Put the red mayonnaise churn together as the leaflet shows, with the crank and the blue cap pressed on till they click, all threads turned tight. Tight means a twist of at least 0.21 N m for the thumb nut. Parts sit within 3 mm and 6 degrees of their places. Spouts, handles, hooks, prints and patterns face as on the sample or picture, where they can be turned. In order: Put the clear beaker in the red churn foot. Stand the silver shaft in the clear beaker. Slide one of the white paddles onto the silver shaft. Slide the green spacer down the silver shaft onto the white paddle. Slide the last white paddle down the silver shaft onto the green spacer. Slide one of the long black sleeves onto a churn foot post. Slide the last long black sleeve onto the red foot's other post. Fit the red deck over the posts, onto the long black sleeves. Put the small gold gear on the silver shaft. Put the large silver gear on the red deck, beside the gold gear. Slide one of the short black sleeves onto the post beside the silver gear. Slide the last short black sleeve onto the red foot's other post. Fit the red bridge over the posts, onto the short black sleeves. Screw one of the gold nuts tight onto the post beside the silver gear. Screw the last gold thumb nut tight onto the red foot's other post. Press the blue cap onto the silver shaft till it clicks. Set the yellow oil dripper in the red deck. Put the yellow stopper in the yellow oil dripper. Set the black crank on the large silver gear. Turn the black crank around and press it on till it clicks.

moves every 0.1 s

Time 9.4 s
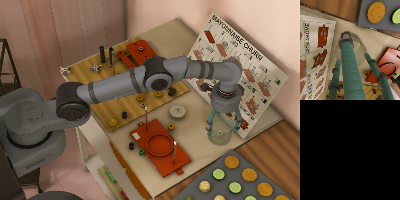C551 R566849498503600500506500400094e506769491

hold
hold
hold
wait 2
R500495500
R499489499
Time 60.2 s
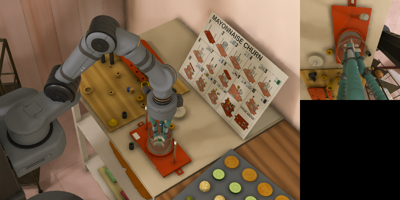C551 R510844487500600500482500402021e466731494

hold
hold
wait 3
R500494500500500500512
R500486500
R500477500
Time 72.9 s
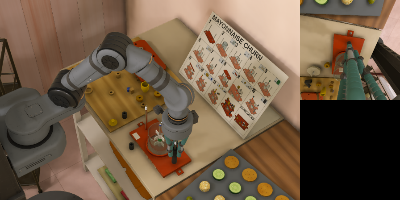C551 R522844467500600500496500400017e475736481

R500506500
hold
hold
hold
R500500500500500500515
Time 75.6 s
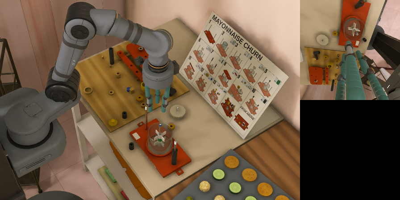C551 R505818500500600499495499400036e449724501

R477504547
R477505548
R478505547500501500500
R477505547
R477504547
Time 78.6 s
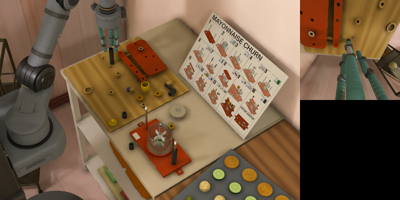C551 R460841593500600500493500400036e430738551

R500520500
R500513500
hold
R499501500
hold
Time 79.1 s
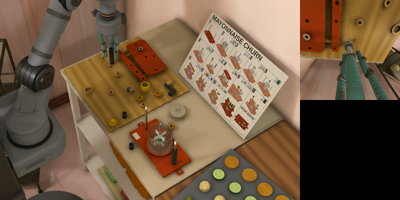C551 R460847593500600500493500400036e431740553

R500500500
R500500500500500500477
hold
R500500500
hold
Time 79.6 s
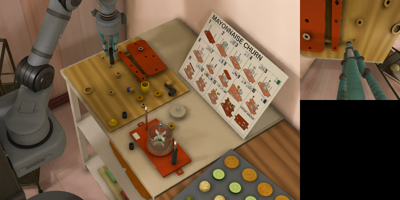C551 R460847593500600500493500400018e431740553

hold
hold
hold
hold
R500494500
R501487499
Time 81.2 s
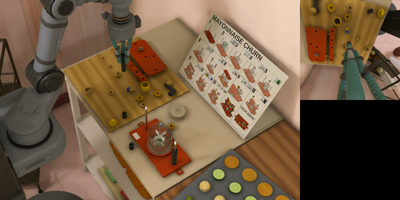C551 R476819555500600500494500400017e431724525

R519484453499499500500
R519484453
R519485453e503496482
R519485454
R520485454
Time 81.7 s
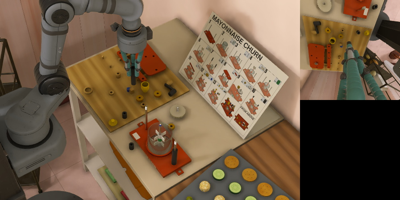C551 R485812533500600500495500400017e432721513

R520486453499499500500
R519489454
R518491457
R516494463
R513499470
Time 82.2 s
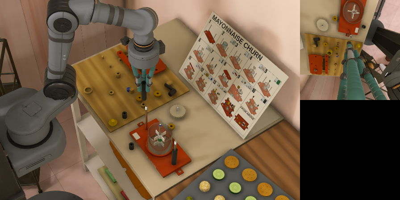C551 R496806508500600500496500400017e437721504

R507504482
R503506492
R501504498
hold
hold
R500500500
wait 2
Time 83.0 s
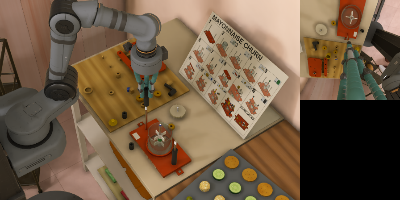C551 R497808504500600499496499400017e439721502

R499502500
R499504500
R500505500
R501505500
R500506500
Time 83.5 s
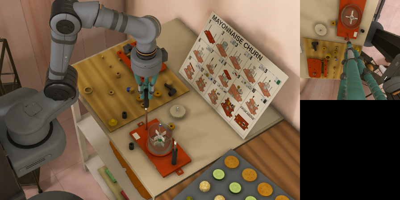C551 R497810504500600500496500400017e440721502

R500507500
R500508500
R500508500
R500508500
R500507500
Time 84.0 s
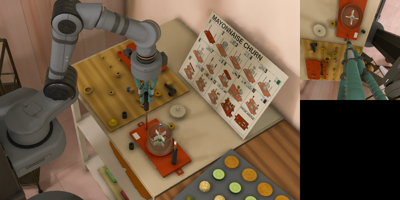C551 R497814504500600500496500400017e441722503

R500504500
hold
hold
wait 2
R500505500
R500511500
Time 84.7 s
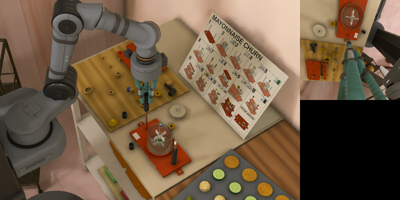C551 R497816504500600500496500400017e441722503

R500519500
R500525500
R500527500
R500527500
R499527500
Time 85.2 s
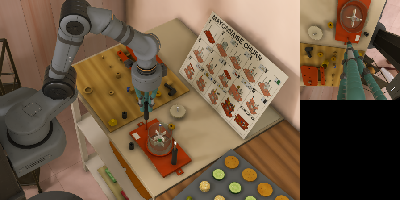C551 R497829504499600500496499400017e447724503

R500527500
R500526500
R500525500
R500520500
R500515500
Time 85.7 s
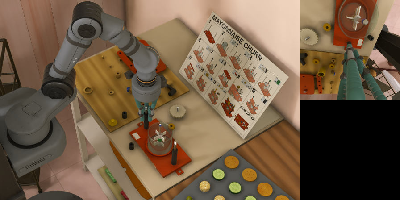C551 R497842504500600500496500400017e455727504

R500509500
R500505500
hold
R500501500
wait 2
R500500500500500500515
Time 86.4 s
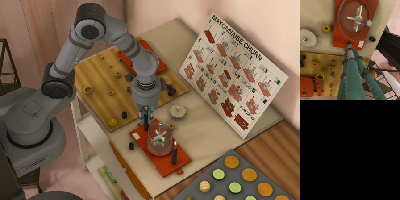C551 R497845504500600500496500400017e457728504

hold
hold
hold
hold
hold
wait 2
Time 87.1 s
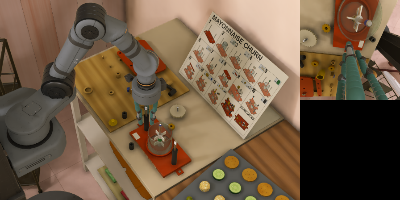C551 R497845504500600500496500400032e457728504

R500494500500500500496
R500487500
R500477500
R500470499
R500468499
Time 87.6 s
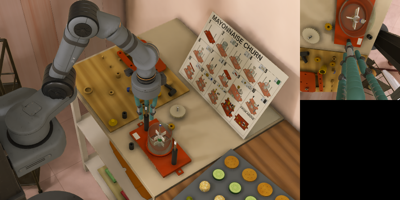C551 R497836504500600500496500400028e451725504

R500468501
R500467503
R499469508
R498479524
R498491541500498501500
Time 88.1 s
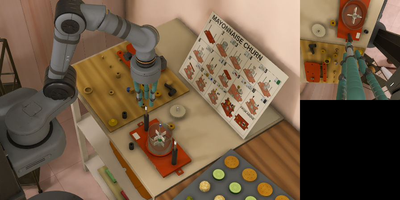C551 R497820508500600500496500400028e443722504

R498502550500491501500
R497508549500484500500
R497511548500480500500
R497512549500479500500
R497515551501481500500
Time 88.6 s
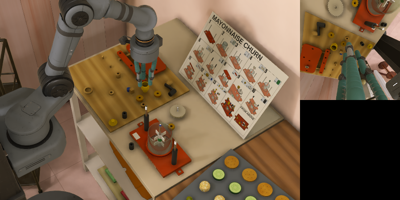C551 R495824535499600498524499403028e446725516

R497516551501484500500e506512529
R497516550501485499500
R497515551501485499500
R498515551501486500500
R498516550501486500500
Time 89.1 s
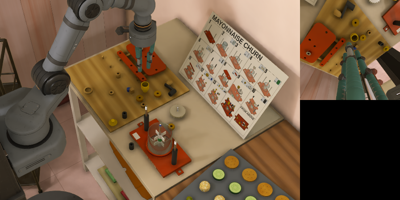C551 R493832562499600498551499414028e450733533

R498516550502485499500
R497516551502483499500
R498516550501479500500
R499516548501477500500
R499516546501482500500
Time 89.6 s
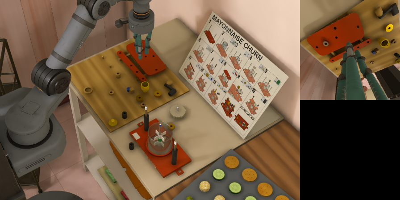C551 R492841589500600498577499436028e455747550

R498515543502489499500
R499513537
R500512530
R501509520501500500500
R501507512
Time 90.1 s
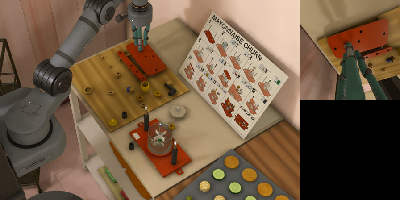C551 R491848607500600499583499444028e456763561

R501503505
hold
hold
hold
hold
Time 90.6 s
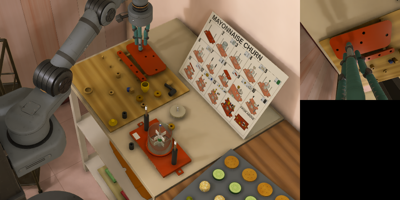C551 R491849608500600500583500445028e457764561

R500504500
R500508501
R500512501
R501514501
R500512500
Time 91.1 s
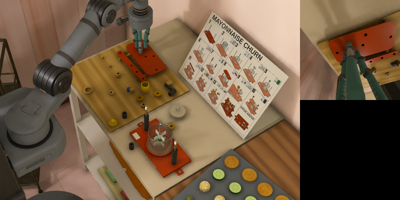C551 R491854608500600499583500444028e457766562

R500508500
hold
hold
hold
R500500500500500500481
hold
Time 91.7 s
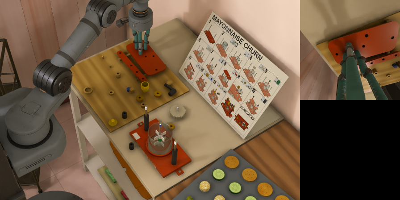C551 R491856609500600500583500444026e457767562

hold
hold
hold
hold
hold
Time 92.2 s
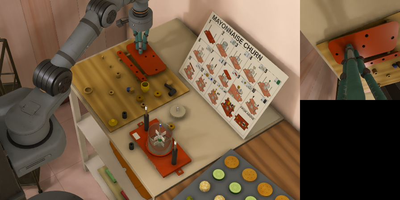C551 R491856609500600500583500445018e457767562

hold
R500493500
R500485498
R503475488
R504468474
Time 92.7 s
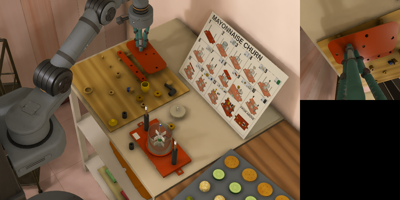C551 R492849605500600500583500445018e457762560

R507468462500501500500
R507474458499504500500
R506483466499514500500
R504489477498524500500
R503492481498529500500
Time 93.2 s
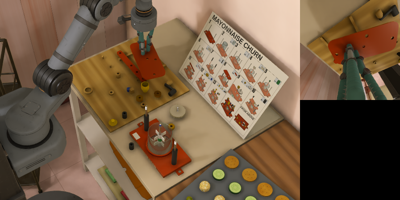C551 R495838589500600500571500429018e456746548

R503492479499529500500
R504490476500529500500e494490488
R505489473499529500500
R505489468499529500500
R506488464499528500500
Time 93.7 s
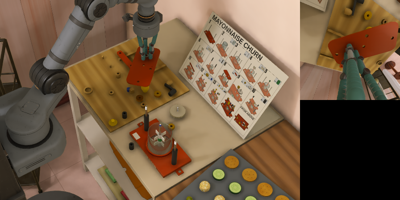C551 R498833574501600500518500402018e453740540

R507486459499529500500
R507486457499529500500
R507486457499528501500
R508486457499528501500
R509486455499529500500
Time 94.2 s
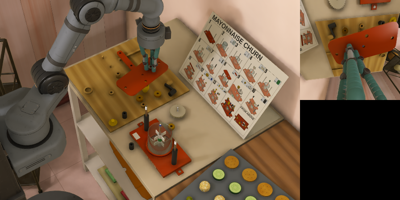C551 R501826553500600500469500405018e451732527

R508486455499529500500
R507486456499529501500
R508486457499529501500
R508486457499529500500
R507486456499529500500
